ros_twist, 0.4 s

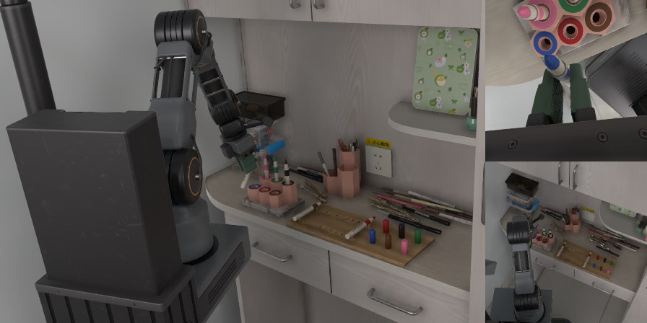R 526 35 138, 22 -17 -96, -61 -79 0, 12. Base. Camera -865 -592 776, 84 39 -38, 37 -92 -11

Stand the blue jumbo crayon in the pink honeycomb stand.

twist: {linear: {x: 0.037, y: 0.018, z: 0.011}, angular: {x: -0.29, y: -0.36, z: 0.00}}
gripper: {position: 0.000}
cmd_vel: {linear: {x: 0.000, y: 0.000}, angular: {z: 0.000}}
